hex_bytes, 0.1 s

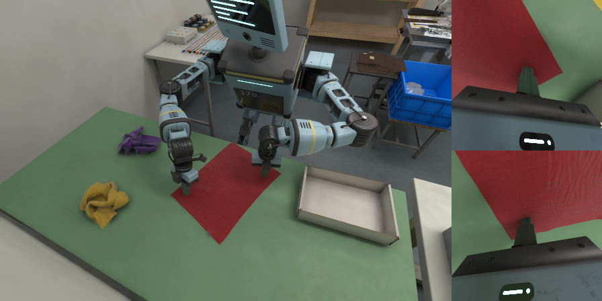R -197 735 459, -7 96 -26, 76 -12 -64, 0. L 126 738 539, 0 100 -1, 99 0 -11, 0. Base. Camera 751, -4 73 68, 100 5 0

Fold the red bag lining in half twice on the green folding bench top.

7DE83E80E7D87C571BFEE8D17A37FF7FB7FE719FFF800800800
